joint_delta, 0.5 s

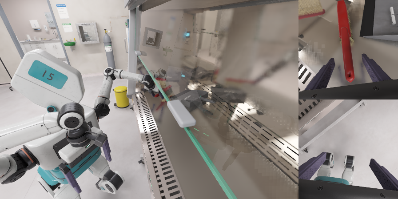R joints 147 18 -114 84 -38 95 -123, 395 -79 148, 0 0 -100, 0 -100 0, 128. L joints 39 133 -42 110 -94 78 84, 232 701 51, 2 59 -81, 100 -3 0, 80. Torso joints 92. Camera 756 -226 629, -48 72 -49, 84 53 -5

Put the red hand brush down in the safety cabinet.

R499501500502499498500500 L527512602578542614552500 T501
